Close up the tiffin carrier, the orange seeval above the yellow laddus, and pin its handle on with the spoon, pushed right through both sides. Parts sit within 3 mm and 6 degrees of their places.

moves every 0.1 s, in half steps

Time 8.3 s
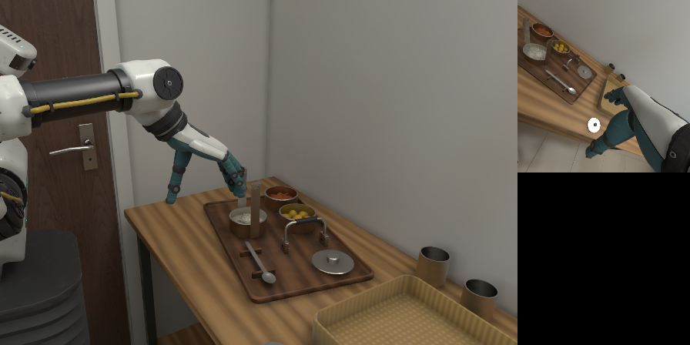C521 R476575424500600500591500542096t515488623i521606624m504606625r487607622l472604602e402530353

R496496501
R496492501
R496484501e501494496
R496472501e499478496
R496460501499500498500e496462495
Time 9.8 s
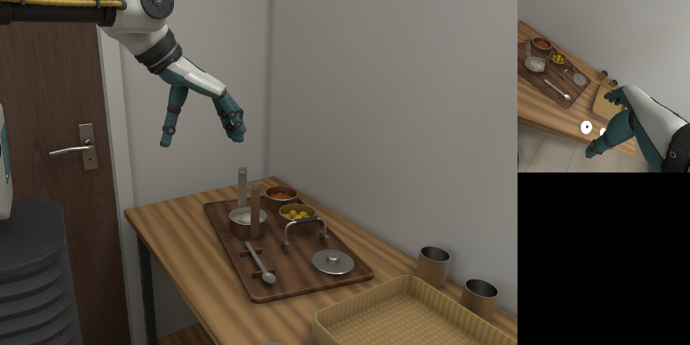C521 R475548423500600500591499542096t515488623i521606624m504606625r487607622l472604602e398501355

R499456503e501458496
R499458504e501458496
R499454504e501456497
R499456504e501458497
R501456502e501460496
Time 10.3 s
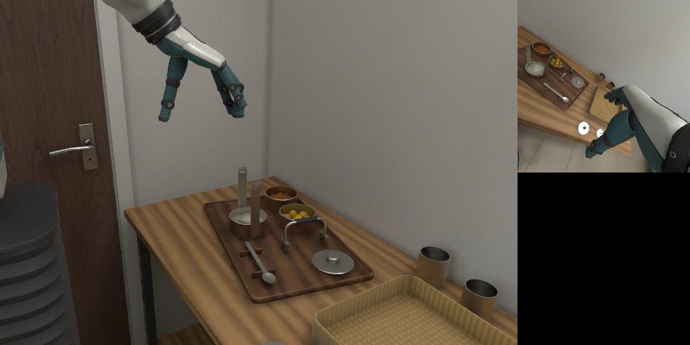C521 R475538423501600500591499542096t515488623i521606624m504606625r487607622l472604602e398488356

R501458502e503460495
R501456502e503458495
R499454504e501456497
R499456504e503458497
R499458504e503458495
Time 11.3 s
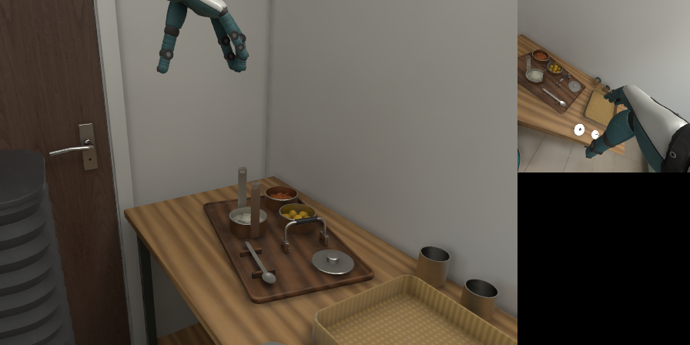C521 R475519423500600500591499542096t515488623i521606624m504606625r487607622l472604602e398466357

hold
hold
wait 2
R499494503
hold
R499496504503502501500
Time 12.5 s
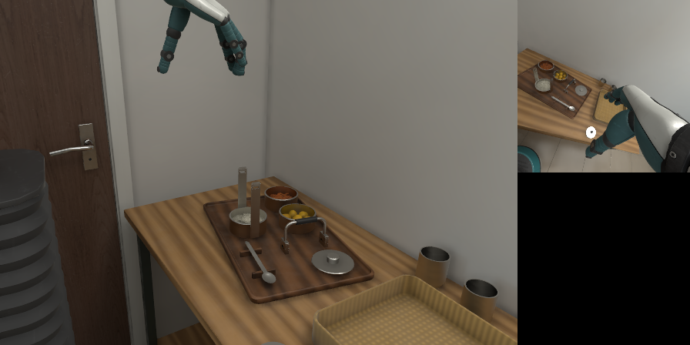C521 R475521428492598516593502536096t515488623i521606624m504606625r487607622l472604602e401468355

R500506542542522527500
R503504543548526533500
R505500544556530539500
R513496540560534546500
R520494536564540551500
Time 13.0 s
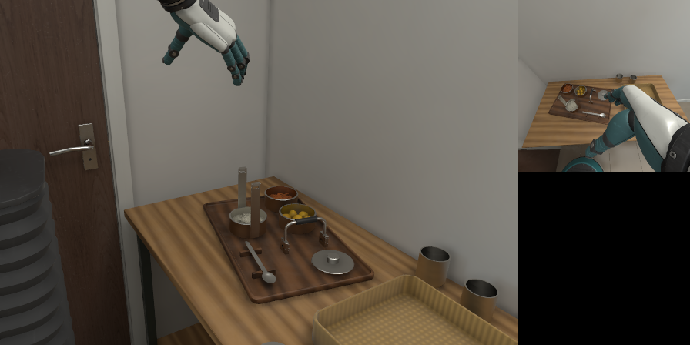C521 R475521439473577558596520519096t515488623i521606624m504606625r487607622l472604602e408477351

R530492528567544561500
R538492520571548568500
R550494507573552574500
R564500490576556581500
R577508472575560587500
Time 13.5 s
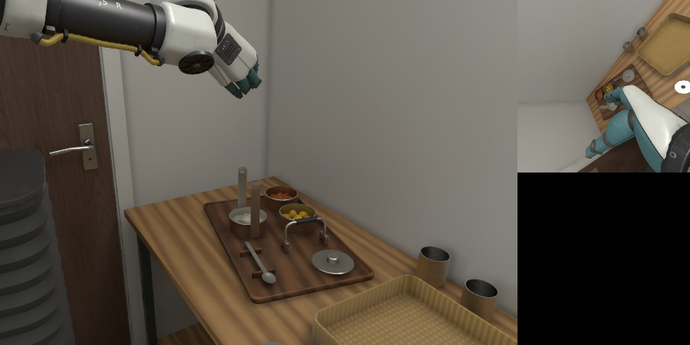C521 R484518444476519595578562507096t515488623i521606624m504606625r487607622l472604602e415494345

R586518452577562593500
R594530433583564598500
R601540414586568601500
R600546398587570598500
R595542389588568594500
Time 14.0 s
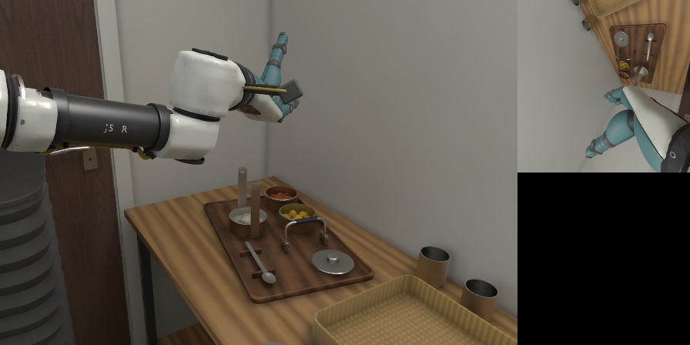C521 R513524425550457575514589542096t515488623i521606624m504606625r487607622l472604602e416517338

R586532385589566585500
R576516388589564577500
R563498394591562570500
R552482404594558565500
R538472419591552557500
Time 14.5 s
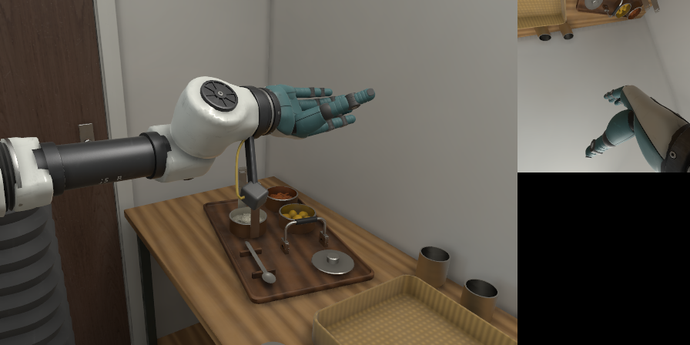C521 R534529395598479504504538592096t515488623i521606624m504606625r487607622l472604602e414534337

R526468435590544554500
R515470453587538550500
R508476470586532548500
R502486485584528547500
R496498495578526549500
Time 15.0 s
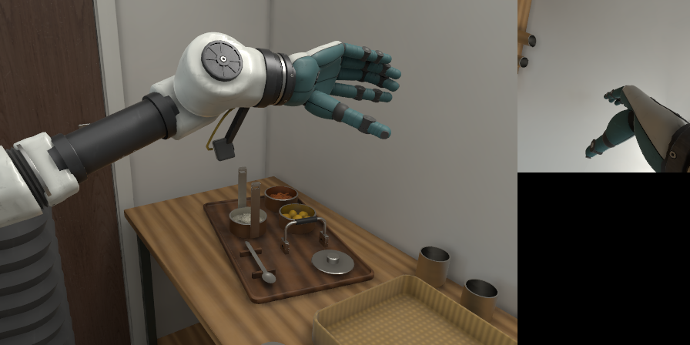C521 R538527383592534478532474591096t515488623i521606624m504606625r487607622l472604602e418544342

R494512500570524551500
R491528499562522552500
R488546495552522553500
R486564488542522554500
R482578483532520555500
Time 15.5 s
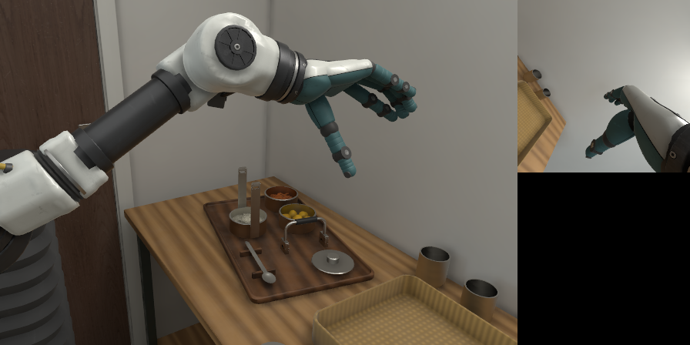C521 R535538382562578491565456562096t515488623i521606624m504606625r487607622l472604602e424550349

R479588473523520554500
R474592470516520552500
R469592468511518549500
R465586469508516546500
R463580468505516542500
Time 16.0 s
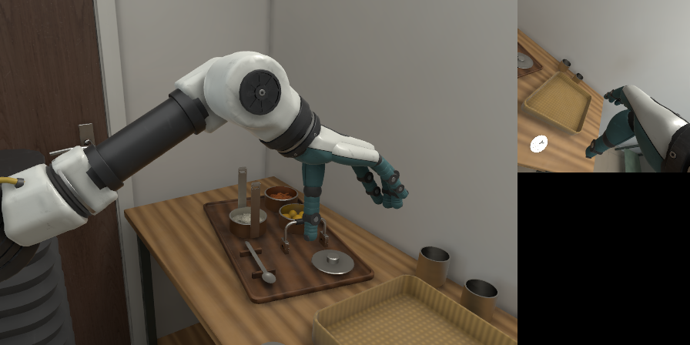C521 R527562374522598497587482545096t515488623i521606624m504606625r487607622l472604602e425552350

R464570471503514537500
R467558475501512531500
R471544482501508525500
R477532486500506519500
R483518493500504513500
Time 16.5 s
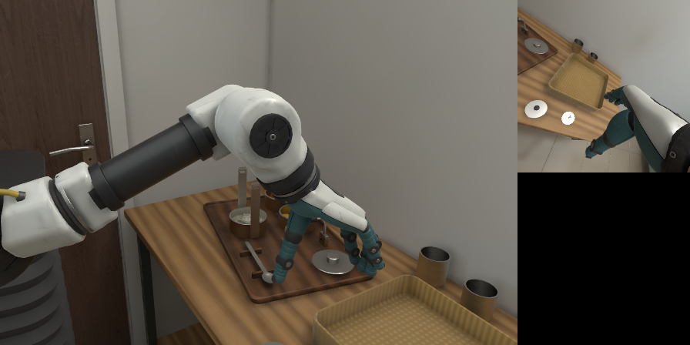C521 R519576368496600498593504537096t515488623i521606624m504606625r487607622l472604602e424554351

R491508497
hold
hold
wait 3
R497492503
R495492504
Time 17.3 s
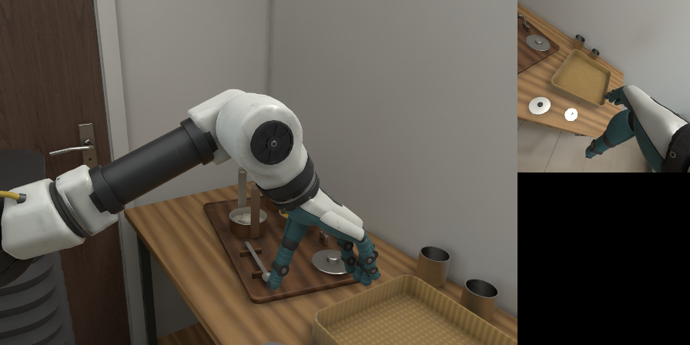C521 R518578368494600498593507536096t515488623i521606624m504606625r487607622l472604602e424554351

hold
hold
hold
B500500501
B501500506
B503501516
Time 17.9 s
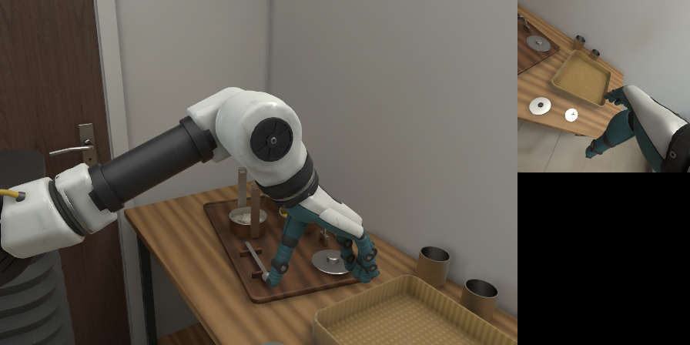C521 R518577368494600498593507536096t515488623i521606624m504606625r487607622l472604602e424554351

B504501528
B506502539
B508503549
B509503556
B510503564
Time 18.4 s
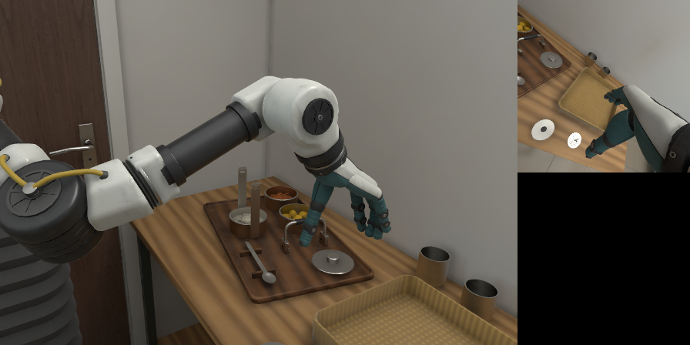C521 R530577394494600497587507549096t515488623i521606624m504606625r487607622l472604602e441554366

R499496503 B511504570
B512504575
B512504578
B512504581
B512505581
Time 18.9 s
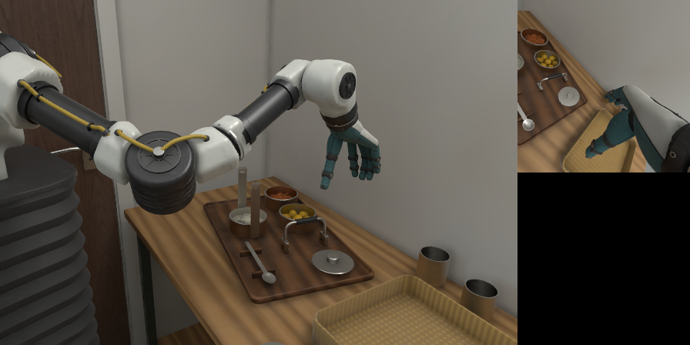C521 R543577456495600495569507572096t515488623i521606624m504606625r487607622l472604602e465554399

B512504578
B512504573
B511504570
B510503564
B509503555
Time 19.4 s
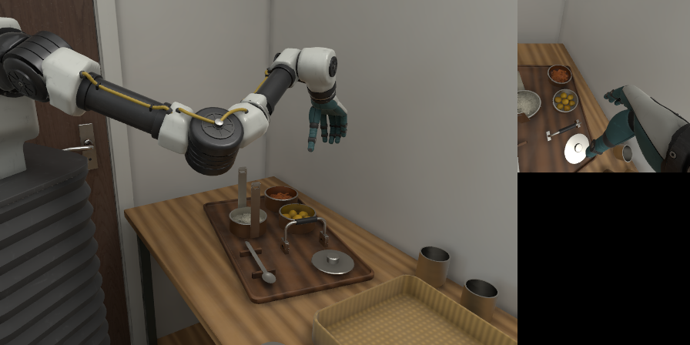C521 R538577512497600494547507588096t515488623i521606624m504606625r487607622l472604602e479554437

B508502547
B505502536
B504501526
B502501515
hold
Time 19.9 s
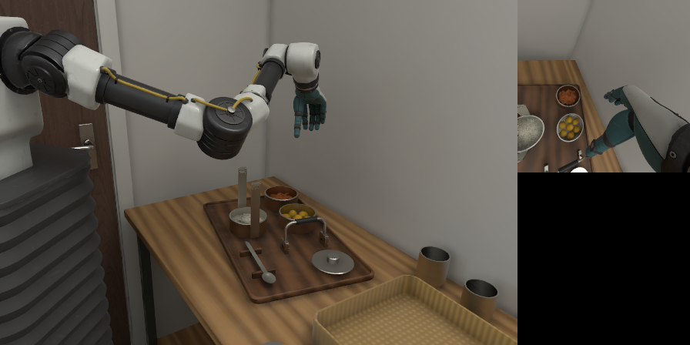C521 R531577536498600493536507593096t515488623i521606624m504606625r487607622l472604602e481554455

hold
hold
hold
hold
hold
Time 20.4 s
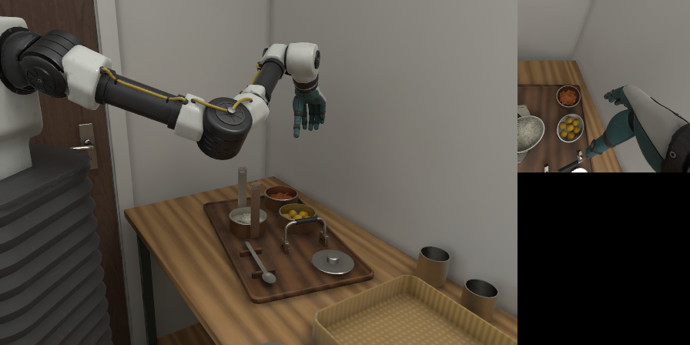C521 R531577537498600494535507593096t515488623i521606624m504606625r487607622l472604602e481554455

Rt500498500i500503499m500501500
Rt500491496i500511495m500507497r500504498l500501499
Rt500483491i500521487m500515491r500509495l499507495
Rt502480486i500519487m500516488r500518488l499511492
Rt502484487i500514487m500516487r500519486l498518484
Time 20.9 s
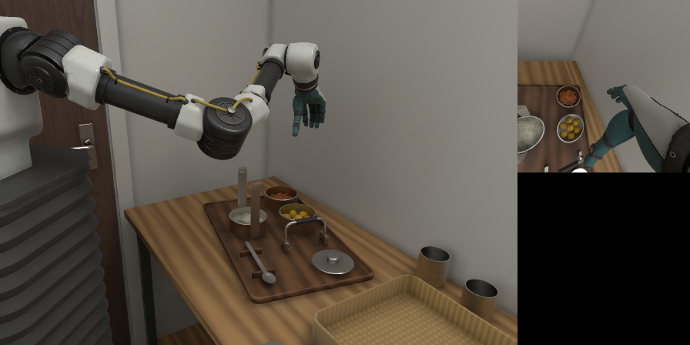C521 R531577537498600494535507593096t516472615i521623615m504619617r487616616l472609599e481554455

Rt500492492i500505494m500511491
Rt498497496i500503495r500507494
hold
R497498499t499502502i500495504m500496503r500496503l500499501
R497516499t500510509i500489509m500488509r500489509l501496504
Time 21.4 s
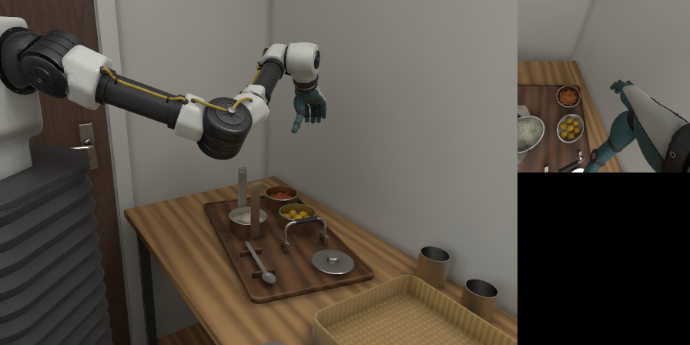C521 R531577537498600494535507593096t515464606i521629607m504630609r487630605l471620589e481554455

R496542499i500498501m500498501r500495505l500501499
R495572497t501500500i500499501m500498501r500498502l500498502
R495594497t500501500i500496503m500496503r500496502l500499501
R494608495i500496503m500496504
R495612497i500495504m500496504
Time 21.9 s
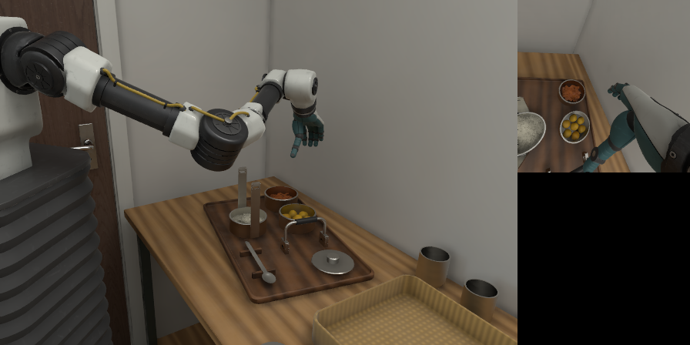C521 R531593536497600494535507593096t515470612i521621615m504622615r487621613l472616593e478560452

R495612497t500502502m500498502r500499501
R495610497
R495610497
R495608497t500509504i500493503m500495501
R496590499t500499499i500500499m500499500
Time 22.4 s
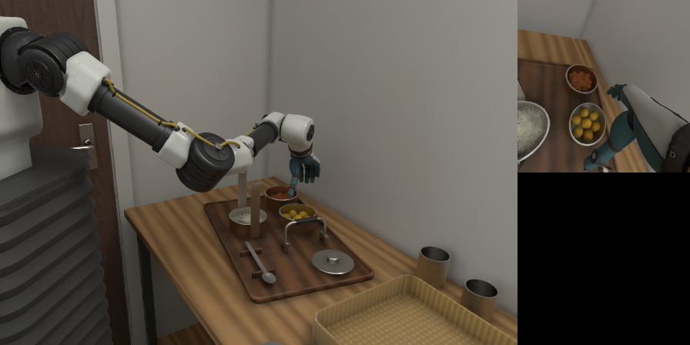C521 R530624536497600494535507593096t515475616i521616618m504618618r487619614l472616594e471573456

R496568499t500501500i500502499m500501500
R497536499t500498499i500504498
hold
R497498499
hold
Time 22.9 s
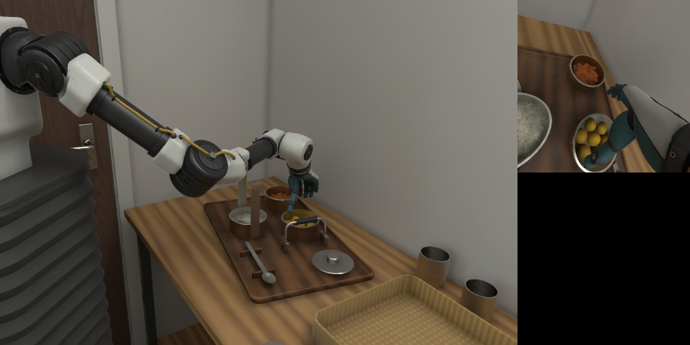C521 R530634536497600494535507593096t515476616i521618617m504618618r487619614l472616594e468577459

hold
R499496496500510500500
R500496494500520500500
R500496492500530500500
R500496492500536500500
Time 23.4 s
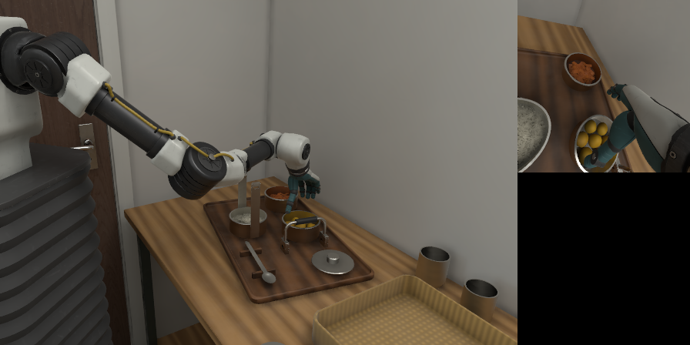C521 R530634535497600494546507589096t515476616i521618617m504618618r487619614l472616594e467578457

R500496492500540500500
R500496492499542498500
R500496492499542498500
R500498492500542500500
R500496492500540500500
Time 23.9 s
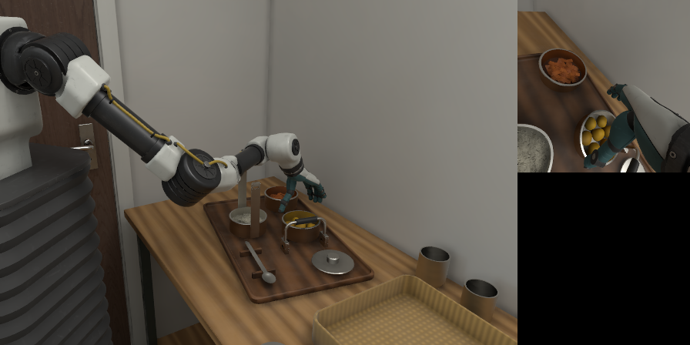C521 R531634533495600495574507567096t515476616i521618617m504618618r487619614l472616594e464581456

R500496494500540500500
R500496494500540500500
R500498494500540500500
R500498492500542500500
R500496492498542501500
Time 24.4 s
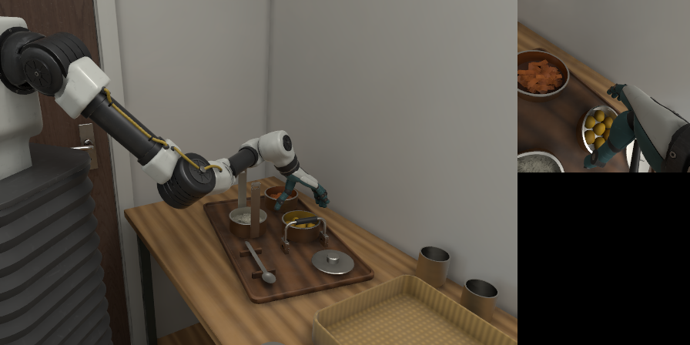C521 R531634531493600498592507538096t515476616i521618617m504618618r487619614l472616594e461584459

R500496492498540501500
R501496491499538498500
R499498490499532498500
R500496492499524498500
hold
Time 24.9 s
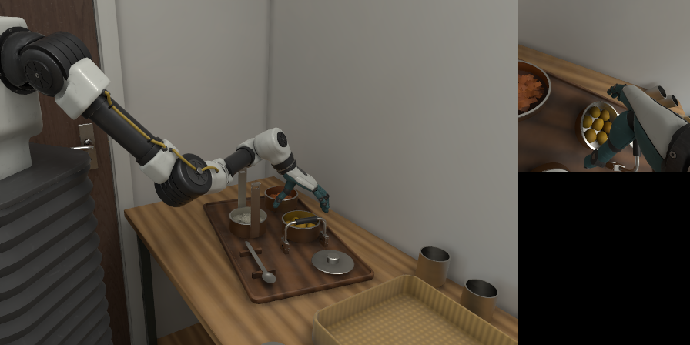C521 R532634529493600499599507509096t515476616i521618617m504618618r487619614l472616594e459586464

R497498499500504500500
R497496499
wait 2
R500504487
R502512479501500502500
R500532479
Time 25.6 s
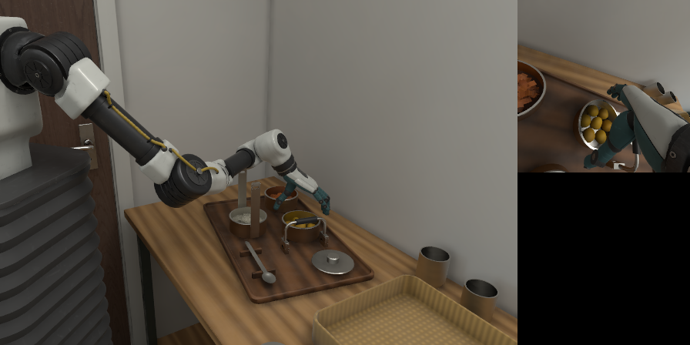C521 R532636527493600499599507507096t515476616i521618617m504618618r487619614l472616594e459586462

R498546488
R496550495
R498538501
R498518501
hold
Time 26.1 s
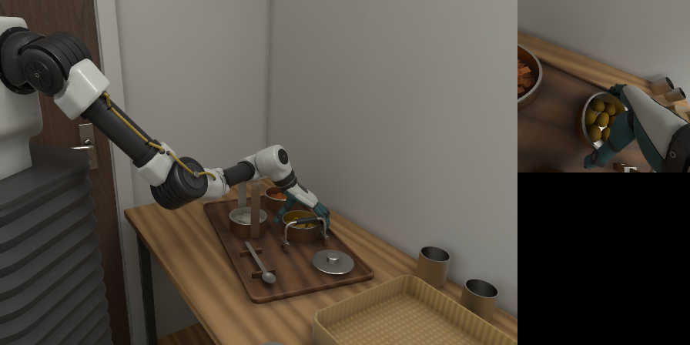C521 R532645526492600499599508507096t515476616i521618617m504618618r487619614l472616594e456588464

hold
Rt500502501i500495503m500494503r500495503l500495504
Rt500505503
Ri500496503m500495503r500496503l500495504
Ri500496503m500496503r500496503l500495504
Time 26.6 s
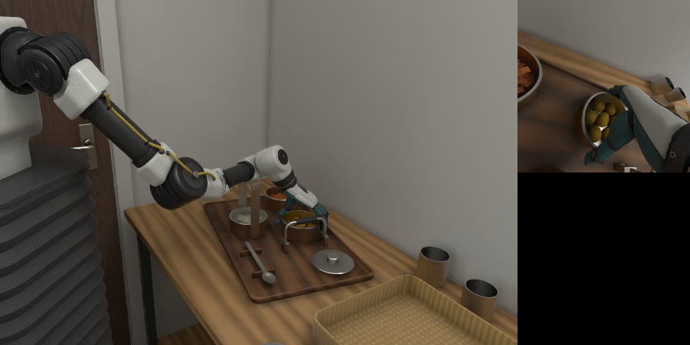C521 R532645526492600500599508507096t515480618i521614620m504613622r488614617l472610598e456588464

Ri500500501m500496503r500496503l500495503
Rt500501501i500501499m500495503r500495503l500495503
Rt500497499m500495502r500494503l500495503
Rm500494501r500494502l500498502
R498498501t500504501i500497501m500499500
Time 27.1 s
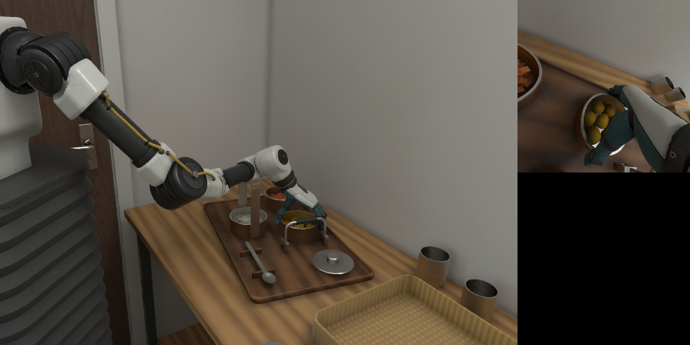C521 R532645526492600500599508507096t515478618i521614619m504606625r488606622l472604603e456588464

Rt500513504i500493503m500498500
Rt500521506i500489504m500496501
Rt500519504i500490503m500492501
Ri500490503m500489501r500496501
Rt499514503m500488501r500495501
hold
Rt498513503
hold
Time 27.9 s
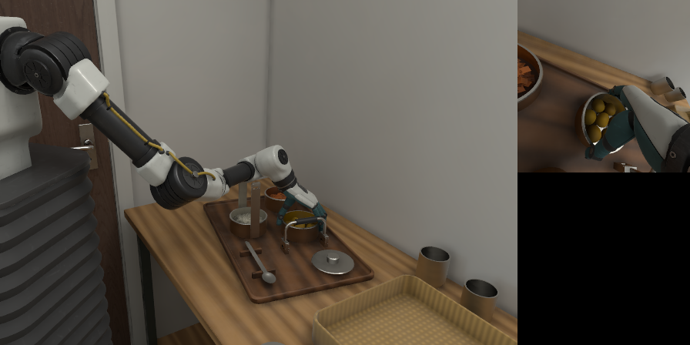C521 R532645526492600500599508507096t516486621i521609621m504608624r487605622l472603603e456588464

hold
R496474501
R492448502499500498500
R485412505t497514503i499492503m501488502r501496501
R475392506
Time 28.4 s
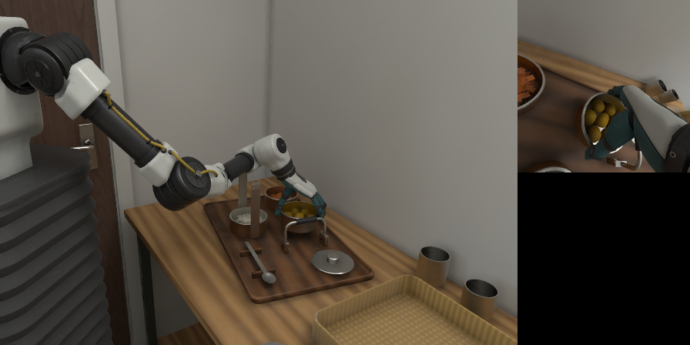C521 R531635526493600499599507507096t515485621i521609621m504608625r487605622l472603603e458587461

R466382506
R463382508
R456386507498496501500
R450390509500492500500
R442394510500490500500
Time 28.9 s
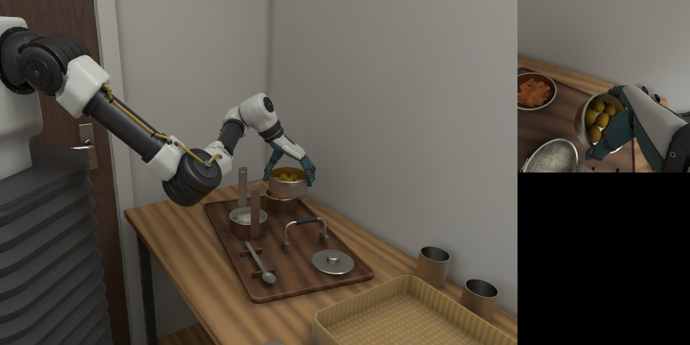C521 R521609528493600499599507510096t515485621i521609621m504608625r487604622l472603603e465581455

R434400510501488502500
R421412510499484503500t497513503
R411426509498480501500
R406458508498478501500
R410490507501478502500
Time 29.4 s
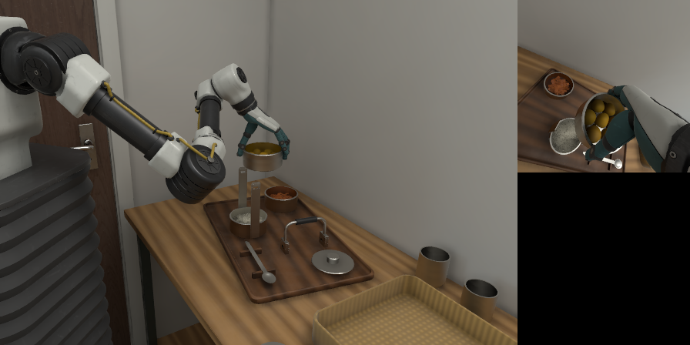C521 R503593529494600498597507523096t514485621i521609621m504608625r487604622l472603603e467578453

R430518505501482502500
R455528504500486500500
R477522501498492501500
hold
Rt498513503r502495501
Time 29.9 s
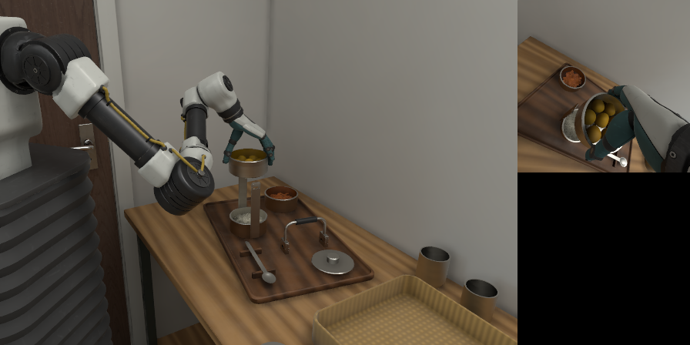C521 R493598530493600497594508533096t514484621i521609621m504608625r487604622l472603603e461584451

hold
hold
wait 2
R497496505
hold
hold
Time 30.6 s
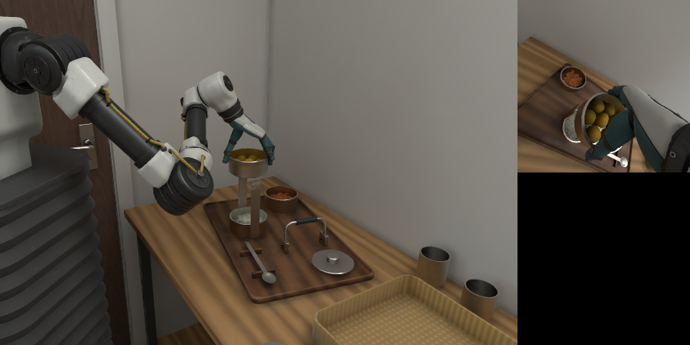C521 R493598530493600497594508532096t514484621i521609621m504608625r488604622l472603603e461585453

R498496501t499513503m500487502r501495501
hold
hold
R500502500
R502514499497498499500
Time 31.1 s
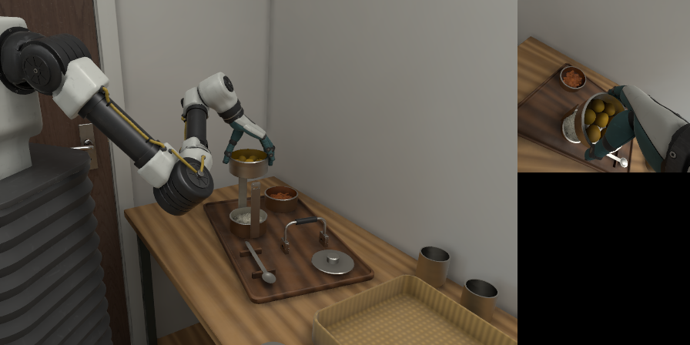C521 R494599530493600497594508533096t516484621i521609621m504608625r488604622l472603603e461585452

R502534499
R500556500
R498572501
R496580501
R496584501
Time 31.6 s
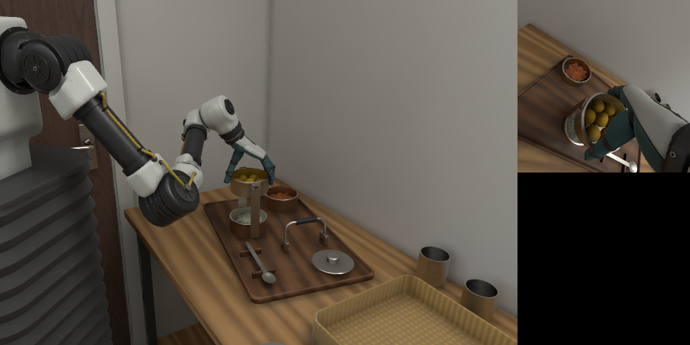C521 R494615530493600496594508533096t516484622i521610621m504608625r488604622l472603603e453591450

R496586501
R498578501
R497568499
R497548499
R498532501t496513502r501494501
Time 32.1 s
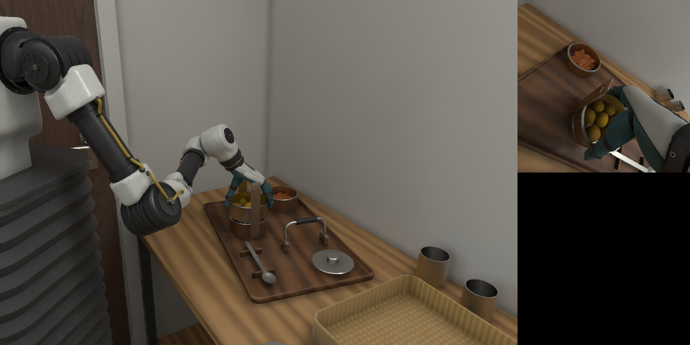C521 R494633530493600496594508533096t516484622i521610621m504608625r488604622l472603603e444597450

R498514501
hold
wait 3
R498500501t498506501i500495502m500493501r501497501
Rt499500500i500500501m500500501r500501500
Rt500498499i500502499m500502499r500502500l500502498
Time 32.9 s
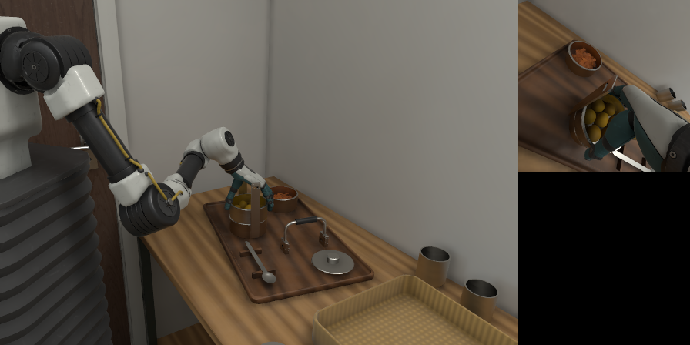C521 R494634530493600496594508533096t516484621i521613620m504610625r487606622l472603603e443597450

Rt500496498i500503498m500504498r500504498l500504497
Rt500494496i500508494m500510492r500512493l501508494
Rt502491494i500509492r500512493l500510493
Rt497495497i500504497m500505496
Rt499498499i500498502m500501499
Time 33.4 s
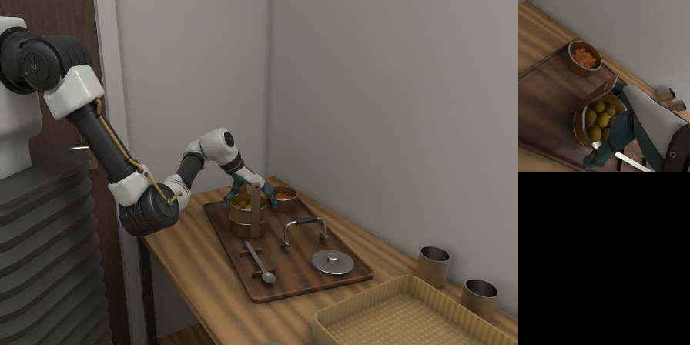C521 R494634530493600496594508533096t515475616i521621614m504619618r487619615l472615595e443597450

Rl500501499
hold
hold
R498472501
R501448502
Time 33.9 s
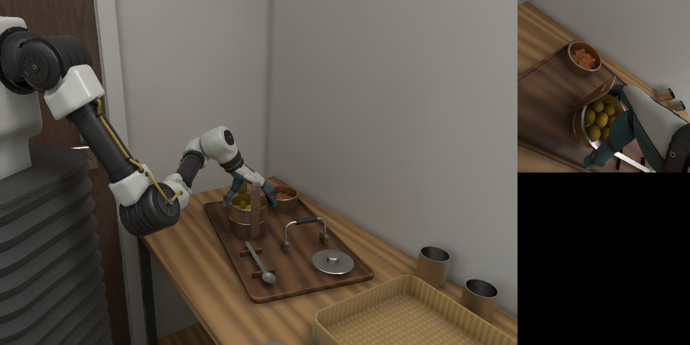C521 R494631530493600496594508533096t515475616i521618617m504619618r487619614l472614595e444597450

R514430510500496500500
R529432520500490500500
R555438542502478499500
R572452563502468499500
R578472582502468499500
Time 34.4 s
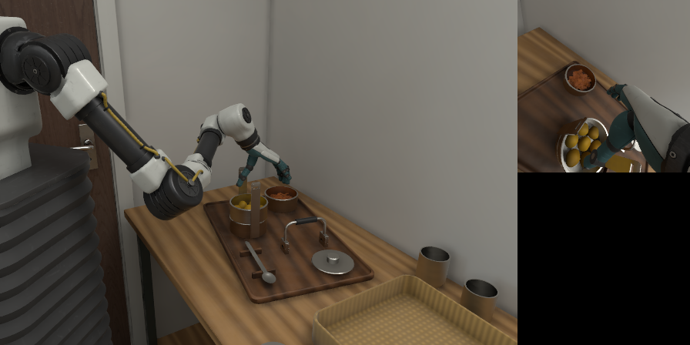C521 R504618537494600496589507545096t515475616i521618617m504619618r487619614l472614595e455590456

R573492594504474499500
R561514600504486499500
R551530602502494499500
R534546594
R520554586
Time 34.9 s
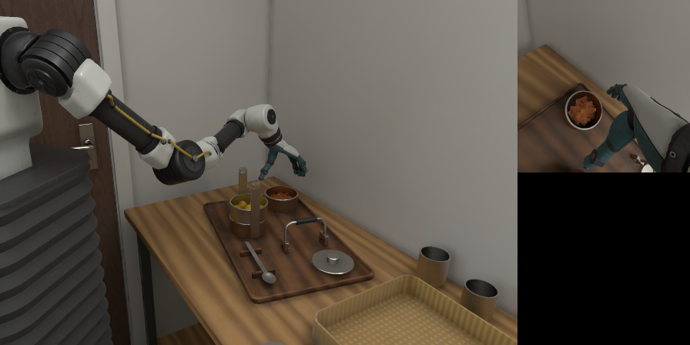C521 R519624563493600496582508556096t515475616i521618617m504619618r487619614l472614595e453584486

R508558565
R502554541
R497540518
R495518506
hold
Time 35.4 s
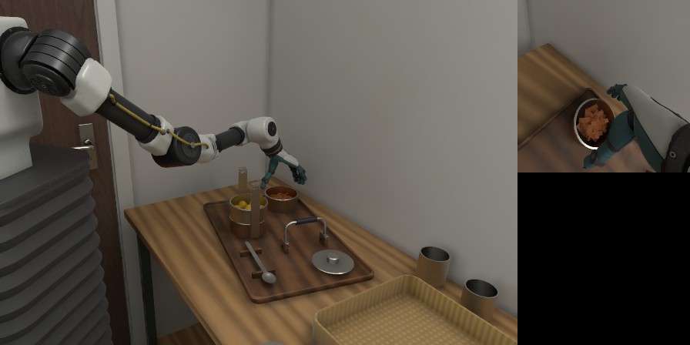C521 R520634571494600496583507556096t515475616i521618617m504619618r487619614l472614595e449579499

hold
R496498499
hold
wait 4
R498496494
R498494494
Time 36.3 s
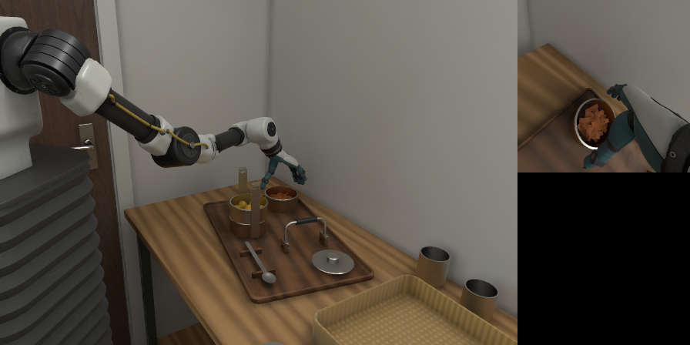C521 R520634571494600496583507556096t515475616i521618617m504619618r487619614l472614595e449579499

hold
hold
hold
R496522499
R496548499
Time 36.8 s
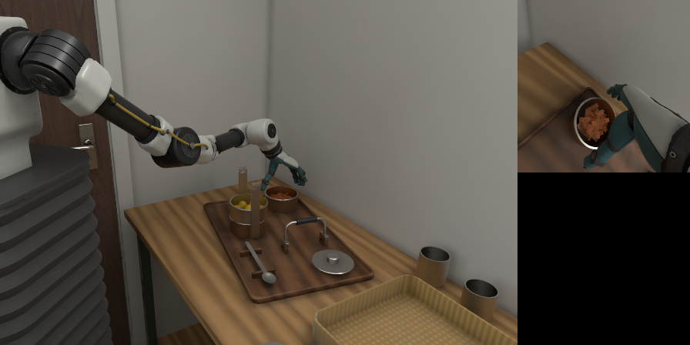C521 R520635571494600497583507556096t515475616i521618617m504619618r487619614l472614595e449579499

R493558498
R496544499499500498500
R496524499
hold
hold
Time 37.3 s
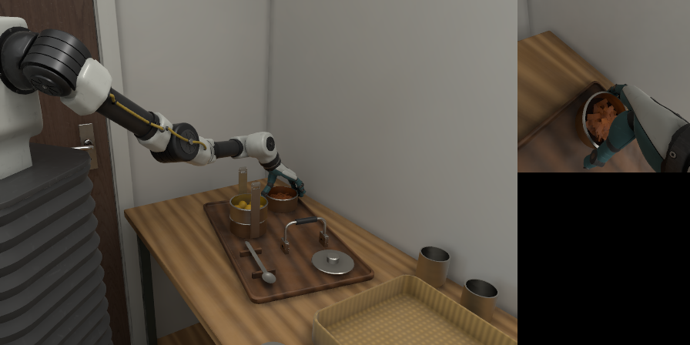C521 R520645571495600496583507556096t515475616i521618617m504619618r487619614l472614595e447578502

Rt500502501i500494503m500495503r500495504l500495504
Rt500506503i500494504
Rm500495503r500494504l500494504
Ri500501499m500495503r500493504l500492505
R497496497m500495503r500493503l500493504
